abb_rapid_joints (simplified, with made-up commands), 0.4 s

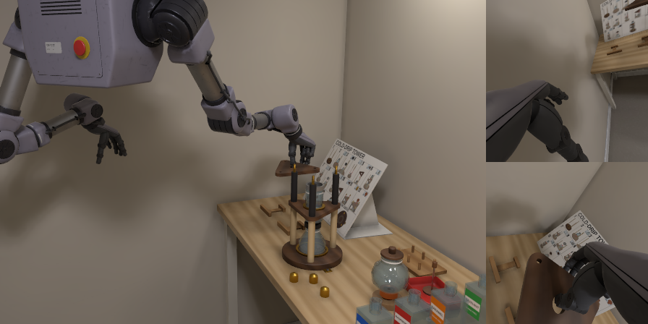R joints 37 -3 47 -15 -49 22, 682 -265 239, 0 0 -100, 97 -25 0, 38, tips 15 20 124, 23 73 125, 5 73 125, -12 43 56, -28 40 51. L joints -27 14 133 7 -68 10, 333 306 290, 0 -1 -100, -100 0 0, 96, tips 15 12 123, 26 -105 124, 5 -106 125, -16 -106 122, -40 -102 103. Torso joints 777. Base. Camera -827 -835 706, 85 45 -27, 47 -88 -1
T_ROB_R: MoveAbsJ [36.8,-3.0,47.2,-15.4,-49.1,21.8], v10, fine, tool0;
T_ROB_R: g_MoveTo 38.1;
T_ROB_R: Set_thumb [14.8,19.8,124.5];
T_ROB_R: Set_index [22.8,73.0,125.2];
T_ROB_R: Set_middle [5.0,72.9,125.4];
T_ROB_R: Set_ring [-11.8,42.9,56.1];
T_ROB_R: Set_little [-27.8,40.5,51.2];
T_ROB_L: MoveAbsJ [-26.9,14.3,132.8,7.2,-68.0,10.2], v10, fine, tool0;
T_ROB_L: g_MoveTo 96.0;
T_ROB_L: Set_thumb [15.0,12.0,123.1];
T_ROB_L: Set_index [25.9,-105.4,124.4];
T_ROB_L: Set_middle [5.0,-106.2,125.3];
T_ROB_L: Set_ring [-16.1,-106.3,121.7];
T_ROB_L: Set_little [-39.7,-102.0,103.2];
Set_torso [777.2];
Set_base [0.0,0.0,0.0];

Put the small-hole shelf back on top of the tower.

T_ROB_R: MoveAbsJ [35.8,-2.4,53.9,-12.1,-55.1,17.4], v80, fine, tool0;
T_ROB_R: g_MoveTo 22.9;
T_ROB_R: Set_thumb [16.8,39.8,119.5];
T_ROB_R: Set_index [21.8,63.0,123.2];
T_ROB_R: Set_middle [5.0,62.9,122.4];
T_ROB_R: Set_ring [-11.7,43.0,56.1];
T_ROB_R: Set_little [-27.6,40.6,51.2];
T_ROB_L: MoveAbsJ [-26.9,14.2,132.8,7.2,-68.1,10.2], v10, fine, tool0;
Set_base [0.0,0.1,0.0];
